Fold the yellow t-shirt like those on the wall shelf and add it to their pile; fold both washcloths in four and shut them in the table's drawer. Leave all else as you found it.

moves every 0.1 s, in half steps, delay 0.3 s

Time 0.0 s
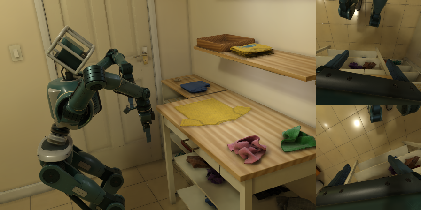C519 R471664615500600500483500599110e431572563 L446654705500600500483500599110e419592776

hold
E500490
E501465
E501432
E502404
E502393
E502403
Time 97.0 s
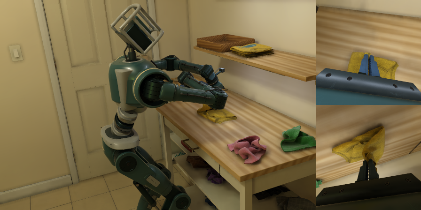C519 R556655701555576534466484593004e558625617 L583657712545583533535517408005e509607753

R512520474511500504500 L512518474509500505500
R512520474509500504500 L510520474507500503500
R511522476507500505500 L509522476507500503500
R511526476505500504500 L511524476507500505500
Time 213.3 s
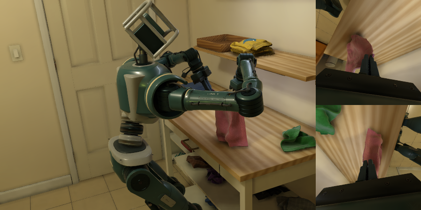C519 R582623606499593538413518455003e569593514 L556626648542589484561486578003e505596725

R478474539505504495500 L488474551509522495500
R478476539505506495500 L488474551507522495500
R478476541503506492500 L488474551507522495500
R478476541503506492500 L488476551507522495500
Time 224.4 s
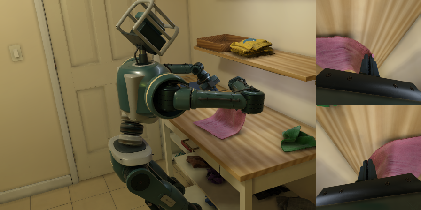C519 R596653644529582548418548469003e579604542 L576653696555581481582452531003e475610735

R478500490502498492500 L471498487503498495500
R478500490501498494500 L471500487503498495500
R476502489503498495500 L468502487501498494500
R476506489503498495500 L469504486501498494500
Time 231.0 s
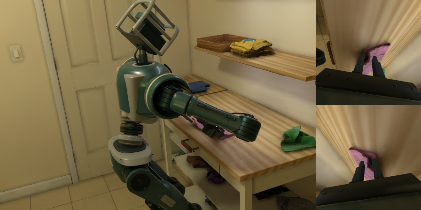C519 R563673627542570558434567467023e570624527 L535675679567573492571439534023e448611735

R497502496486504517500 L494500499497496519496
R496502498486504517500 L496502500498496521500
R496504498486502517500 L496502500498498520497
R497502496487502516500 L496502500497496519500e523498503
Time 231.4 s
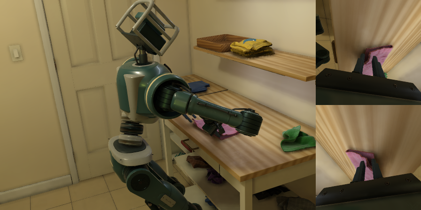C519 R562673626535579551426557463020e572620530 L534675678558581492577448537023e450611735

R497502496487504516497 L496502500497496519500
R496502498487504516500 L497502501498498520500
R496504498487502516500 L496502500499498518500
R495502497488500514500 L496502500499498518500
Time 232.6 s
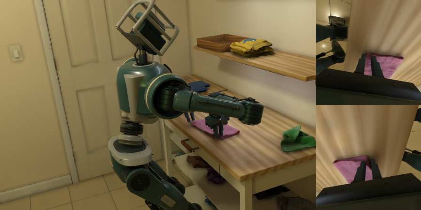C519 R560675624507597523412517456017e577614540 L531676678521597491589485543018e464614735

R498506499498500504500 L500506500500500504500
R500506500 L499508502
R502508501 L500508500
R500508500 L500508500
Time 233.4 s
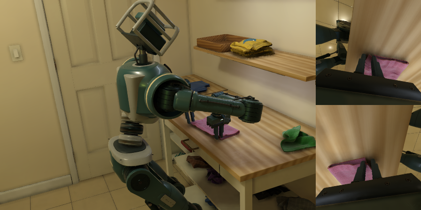C519 R559678624499599516411507456017e577613543 L531679678512599490590493544018e469616735

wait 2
R498498499 L500498500
R498496499 L500496500
R500492500 L500492500
R502488501 L500488500
R502484501 L500482500
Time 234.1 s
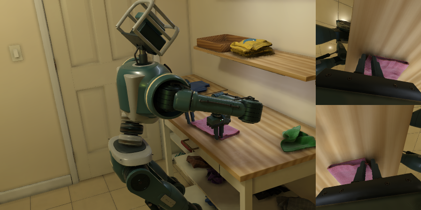C519 R559678624499599516411507456017e577614543 L531679678512599490590493544018e469616735

R501482498498500499503 L500480500
R501478498 L500478500
R500474500 L502474501500500500503
R501474498 L502476501
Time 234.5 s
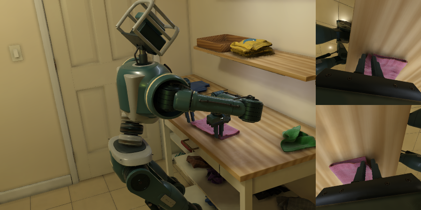C519 R559675624499599516411507456017e578613543 L530676678512599490590493544018e469615735

R501476498501502498500 L503480499500498500500
R504480497 L501484498500496500500
R504482497501502498500 L503486499500492500500
R503484495502502496500 L504488500500488500500
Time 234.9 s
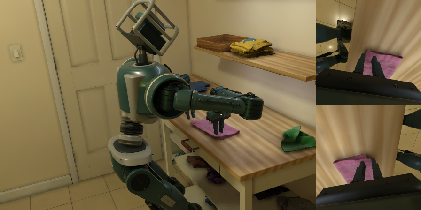C519 R559670624500599515411507456020e578610543 L531671678513599490590493544021e469613735

R505484491502502496503 L506490497500486500503
R507484490502502496500 L507490495500486500500
R508482489504502497500 L507490495500486500500
R510484485505502496500 L508492493500486500500
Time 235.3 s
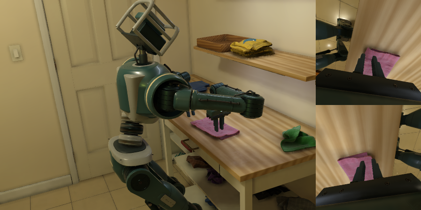C519 R560666623502599516410509457020e578608542 L531668678513599491587493549021e470613735

R512486482503502495500 L509492491500486500500
R512486482502502496500 L513492489500486500500
R515484481502502496503 L515492490500486500500
R517486477502504496500 L516492488500486500500
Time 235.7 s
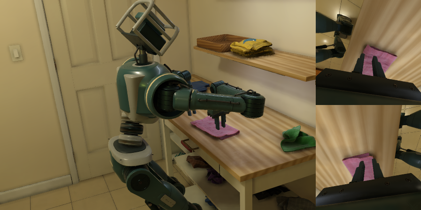C519 R562662620505598519410512459023e578606538 L533666677514599492581493558024e473613735

R516486475502502496500 L517492486500486500503
R518488471502502496500 L516494484500486500500
R521488470502502496500 L518494484500486500500
R522490468502502496500 L518494483500486500500
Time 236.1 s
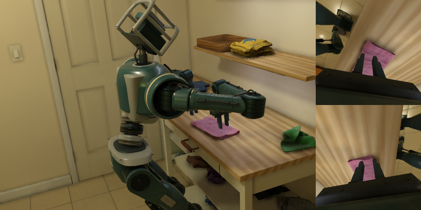C519 R565659616508598520409516461026e577604532 L536664674515599494574493567024e478615734

R522490468502504496500 L520496484500486500500
R523492465503502495503e482486458 L521496482500486500500
R524492463503502495500 L522496480500486500503
R525492461502502496500 L523498478500486500500
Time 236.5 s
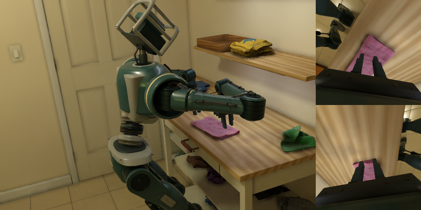C519 R569657609511597522409519462026e574603523 L540663671515599495567493574027e484616732

R524494463502502496500 L522498480500486500500e534500484
R521498466502502496500 L521498482500488500500
R519498469501502498500 L518498483500490500500
R516498475501502498500 L515500485500492500500
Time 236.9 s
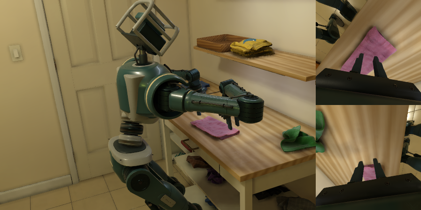C519 R575655601515596523409523465029e569600514 L545662666515599497558493581030e492618728

R512500482 L512500491500494500500
R508500489 L507500495500496500500
R507500492501500498500 L505500496
hold
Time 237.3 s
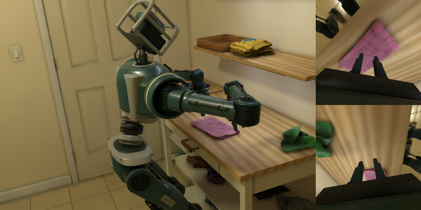C519 R579654595517595524409525466029e565600506 L549661662515599498551494586030e498619725

hold
hold
R500500500 L502500496500496500500
L507500490500492500500
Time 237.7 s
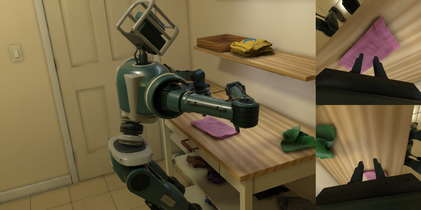C519 R580654593518595525410526466029e563600504 L550661661515599499550494586030e500619724

L514500483499488502500
L518502476498482504500
L523502469498476504500
L528502465498472504503
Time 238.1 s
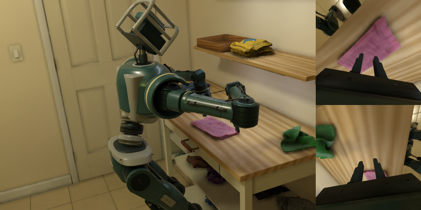C519 R580654593519595525410526466029e563600504 L551661660515599499547494588030e501619723

L528502465498470504500
L527504467498470504500
L526504469499472502500
L524506468498472504500
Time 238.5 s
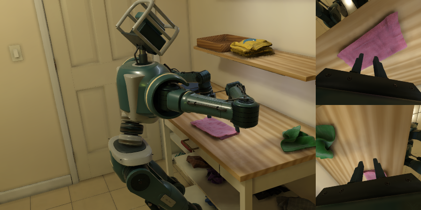C519 R580654593519595525410526467029e563600504 L556662654512599500532496595031e509621717

L523506469498470504500
L522506471498470504500
L522508476498472504500
L522508476498472504500
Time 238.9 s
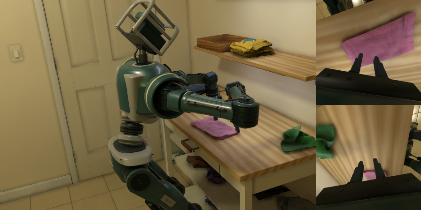C519 R580654593519595525410526467029e563600504 L561663647509600501510498599033e516623709

L521510477498470504500
L519512478498470504500
L518518480496472503500
L518524480496472503500
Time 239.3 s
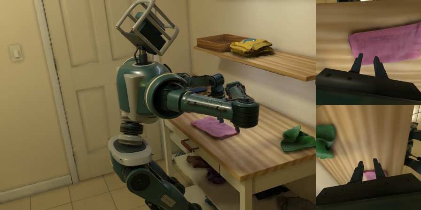C519 R580654593519595525410526466029e563600504 L566664641506600502488499599033e521625701

L515526485498476504500e508508481
L511524488498480504500
L508518493499486502500
L505512496499492502500
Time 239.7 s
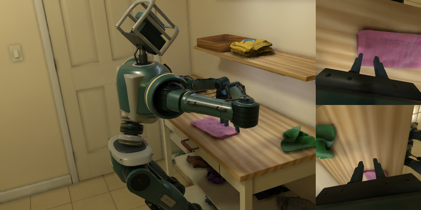C519 R580654593519595525410526466029e563600504 L570669636502600501466500594033e524628695

hold
hold
hold
L498504499
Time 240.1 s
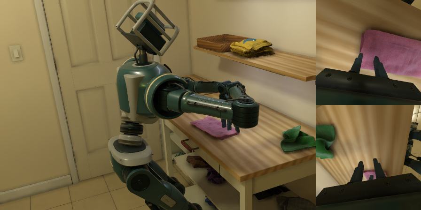C519 R580654593519595525410526466029e563600504 L572673634500600500455500590033e525629692

L499510497
L499514497
L497516496
L497516496
L497516496
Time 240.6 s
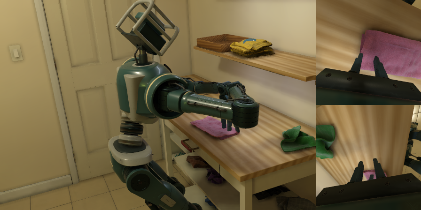C519 R580654593519595525410526466029e563600504 L572674634500600500455500589033e525629692

L499514497
L499510497
hold
L498502499
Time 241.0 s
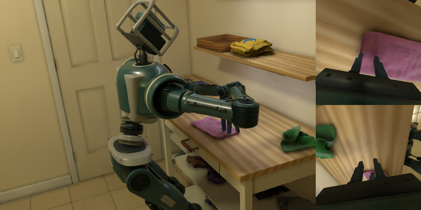C519 R580654593519595525410526467029e563600504 L571677633500600500455500589033e524631692

hold
hold
hold
L500502500
L500506500
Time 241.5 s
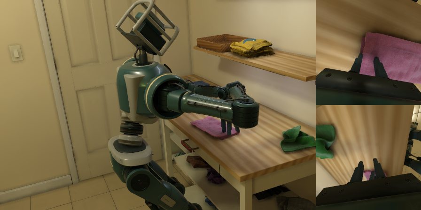C519 R580654593519595525410526466029e563600504 L571679633500600500455500589033e524632691

L500508500
L500508500
L500506500
L500506500
hold
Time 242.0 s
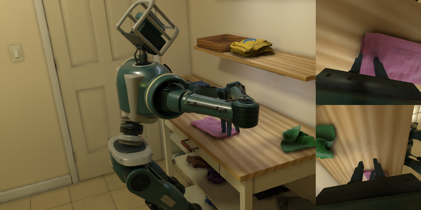C519 R580654593519595525410526466029e563600504 L571680633500600500455500589033e524632691

L500506500
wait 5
L500506500498500499497
L499506502
L498506504500500500490
L497506505500500500495
L497506505500500500497
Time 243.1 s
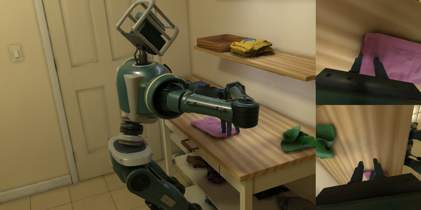C519 R580654593519595525410526466029e563600504 L571680633500600500455500589033e523633691

L499506506
L499506506502500501494
L496506507
L496506507500498500495
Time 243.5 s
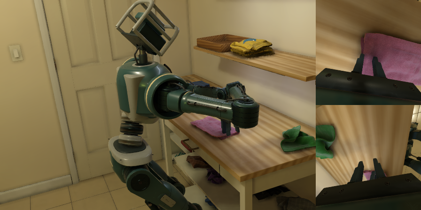C519 R580654593519595525410526467029e563600504 L571680633501600499455501589023e523633692

hold
L497508505500500500495
L498506508
L498506508502500501497
